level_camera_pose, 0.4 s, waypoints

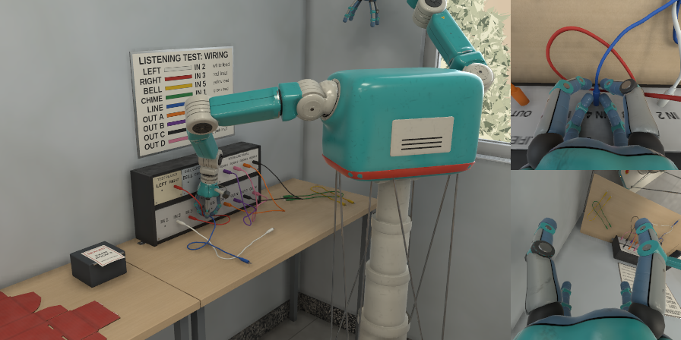R 403 -3 1952, -13 98 12, -91 -7 -40, 126, tips 0 -73 123, 72 0 123, 0 72 123, -72 0 123. L -179 657 1656, -10 99 10, 7 11 -99, 19, tips 0 18 124, 17 0 123, 0 -15 123, -16 0 123. Base. Camera 1485, 0 29 96, 100 1 0
R601499738487598512409493460126t500500500i500500500m500500500r500500500 L455664664490599510507511401019t500500500i500500500m500500500r500500500 B500500500

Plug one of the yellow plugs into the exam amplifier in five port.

L461658661490599511503511401039t500505500i506500500m500485500r487500500
